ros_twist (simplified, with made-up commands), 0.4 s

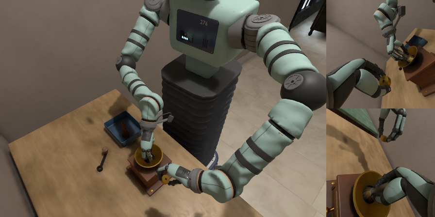R 458 90 965, 4 -1 -100, 88 47 4, 11, tips 14 24 104, 20 47 106, 5 47 105. L 514 229 1034, 25 -38 -89, -16 89 -42, 20, tips 13 -21 104, 20 -55 106, 5 -54 105. Base. Camera 729 417 1653, -52 -47 -72, -66 75 -1

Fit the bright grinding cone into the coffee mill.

right_twist: {linear: {x: 0.000, y: 0.000, z: 0.004}, angular: {x: 0.00, y: 0.00, z: 0.00}}
right_gripper: {position: 0.018}
right_thumb: {thumb_x: -0.001, thumb_y: -0.014, thumb_z: 0.000}
right_index: {index_x: 0.000, index_y: 0.020, index_z: 0.000}
right_middle: {middle_x: 0.000, middle_y: 0.017, middle_z: 0.000}
left_twist: {linear: {x: 0.000, y: 0.000, z: 0.000}, angular: {x: 0.00, y: 0.00, z: 0.00}}
left_gripper: {position: 0.006}
left_thumb: {thumb_x: 0.000, thumb_y: 0.000, thumb_z: 0.000}
left_index: {index_x: 0.000, index_y: 0.000, index_z: 0.000}
left_middle: {middle_x: 0.000, middle_y: 0.000, middle_z: 0.000}
cmd_vel: {linear: {x: 0.000, y: 0.000}, angular: {z: 0.000}}
